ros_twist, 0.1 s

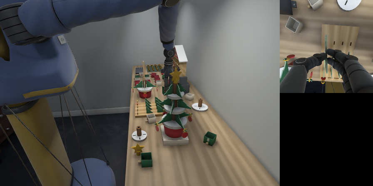R 763 8 135, -5 1 -100, -21 -98 0, 0, tips 0 -11 176, 15 9 178, -15 10 177. Base. Camera 356 -969 611, 19 88 -43, 97 -23 -6

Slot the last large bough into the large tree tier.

twist: {linear: {x: -0.152, y: 0.031, z: 0.042}, angular: {x: -0.03, y: -0.07, z: -0.01}}
gripper: {position: 0.000}
thumb: {thumb_x: 0.000, thumb_y: 0.000, thumb_z: 0.000}
index: {index_x: 0.000, index_y: 0.000, index_z: 0.000}
middle: {middle_x: 0.000, middle_y: 0.000, middle_z: 0.000}
cmd_vel: {linear: {x: 0.000, y: 0.000}, angular: {z: 0.00}}
